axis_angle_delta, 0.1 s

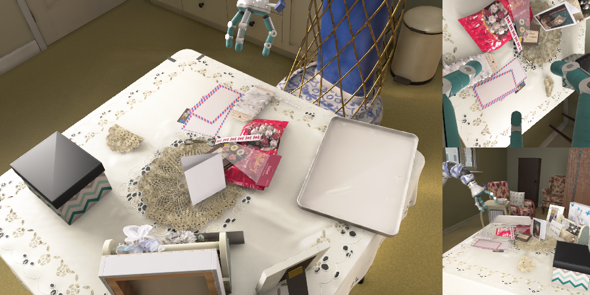R 725 284 226, 54 24 -81, 78 -50 37, 103, tips 0 -60 147, 51 30 147, -51 30 147. Camera 1304 1035 870, -35 -58 -74, -79 60 -9

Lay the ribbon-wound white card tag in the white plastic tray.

position: 0.1 0.0 -0.1; rotation: 0.42 -0.01 -0.91 11.0; gripper: 10.4; thumb: 0.0 0.0 0.0; index: 0.0 0.0 0.0; middle: 0.0 0.0 0.0
